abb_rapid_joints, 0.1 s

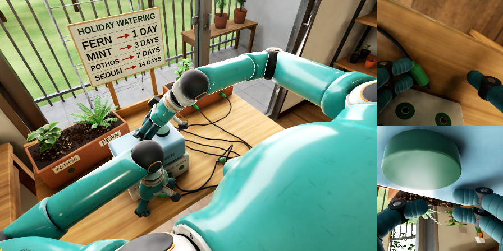R joints 91 38 -64 118 50 -69 -37, 465 104 170, 45 53 -72, -75 66 2, 26, tips 0 -22 129, 12 21 130, -12 21 130. L joints 60 55 -56 140 63 -101 20, 308 152 22, 7 1 -100, -35 94 -1, 63, tips 0 40 140, 12 -40 142, -12 -40 141. Torso joints 445. Base. Camera 6 221 616, 61 -38 -70, -55 -83 -2
T_ROB_R: MoveAbsJ [90.6,37.5,-63.9,117.7,50.1,-69.3,-36.9], vmax, fine, tool0;
T_ROB_R: g_MoveTo 26.1;
T_ROB_R: Set_thumb [0.0,-21.9,129.3];
T_ROB_R: Set_index [11.5,21.4,130.5];
T_ROB_R: Set_middle [-11.5,21.2,130.3];
T_ROB_L: MoveAbsJ [60.3,54.6,-55.6,139.5,63.0,-101.4,20.3], vmax, fine, tool0;
T_ROB_L: g_MoveTo 63.2;
T_ROB_L: Set_thumb [0.0,40.2,139.6];
T_ROB_L: Set_index [11.5,-40.1,141.7];
T_ROB_L: Set_middle [-11.5,-40.2,141.5];
Set_torso [445.2];
Set_base [0.0,0.0,0.0];

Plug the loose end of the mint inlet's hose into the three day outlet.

T_ROB_R: MoveAbsJ [90.3,37.1,-64.5,117.4,49.3,-69.3,-36.8], vmax, fine, tool0;
T_ROB_R: g_MoveTo 29.9;
T_ROB_R: Set_thumb [0.0,-22.7,129.2];
T_ROB_R: Set_index [11.5,28.7,135.5];
T_ROB_R: Set_middle [-11.5,21.0,130.3];
T_ROB_L: MoveAbsJ [60.1,54.7,-55.7,139.4,62.7,-101.2,20.0], vmax, fine, tool0;
T_ROB_L: g_MoveTo 45.5;
T_ROB_L: Set_thumb [0.0,31.2,130.3];
T_ROB_L: Set_index [11.5,-28.4,130.7];
T_ROB_L: Set_middle [-11.5,-28.5,130.5];
Set_base [0.2,0.0,0.0];
